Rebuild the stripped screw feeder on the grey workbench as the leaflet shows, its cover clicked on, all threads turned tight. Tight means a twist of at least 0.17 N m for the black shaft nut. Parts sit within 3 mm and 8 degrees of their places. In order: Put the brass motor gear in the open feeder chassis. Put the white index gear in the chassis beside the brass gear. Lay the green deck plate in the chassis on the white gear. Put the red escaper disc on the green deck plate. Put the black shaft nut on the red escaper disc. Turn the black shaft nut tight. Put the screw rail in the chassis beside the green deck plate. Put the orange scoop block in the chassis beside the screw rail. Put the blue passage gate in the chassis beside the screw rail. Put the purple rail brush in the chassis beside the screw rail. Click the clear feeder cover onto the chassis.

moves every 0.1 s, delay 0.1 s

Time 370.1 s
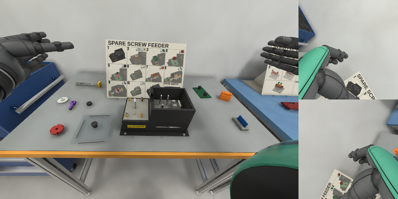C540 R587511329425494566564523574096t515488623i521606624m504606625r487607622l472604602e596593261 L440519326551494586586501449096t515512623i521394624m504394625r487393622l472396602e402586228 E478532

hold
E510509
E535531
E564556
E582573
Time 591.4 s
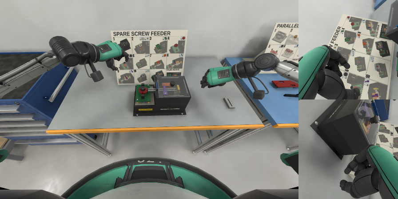C554 R574598344508590543400506505006t515532624i515562626m507544574r491540566l478539560e626543249 L467575355508588547424536445029t515484625i515423626m506456574r490460566l479461559e382553264 E500552

L499500500
hold
hold
hold
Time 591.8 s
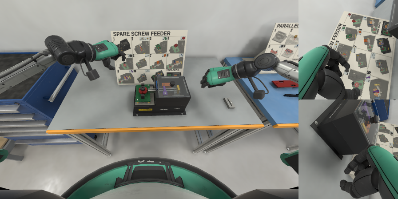C554 R574598344508590543400506505006t515532624i515562626m507544574r491540566l478539560e625543249 L465575356507588546425536444029t515484625i515423626m506456574r490460566l479461559e382552263 E500552

hold
hold
hold
hold
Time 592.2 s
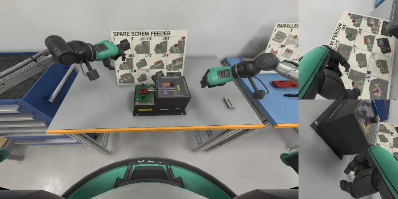C554 R574598344508590543400506505006t515532624i515562626m507544574r491540566l478539560e626543249 L465575356507588546425536444029t515484625i515423626m506456574r490460566l479461559e382552263 E500552

L500500500
hold
hold
hold
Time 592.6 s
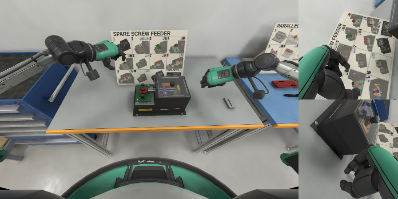C554 R574598344508590543400506505006t515532624i515562626m507544574r491540566l478539560e626543249 L465575356507588546425536444029t515484625i515423626m506456574r490460566l479461559e382552263 E500552

done
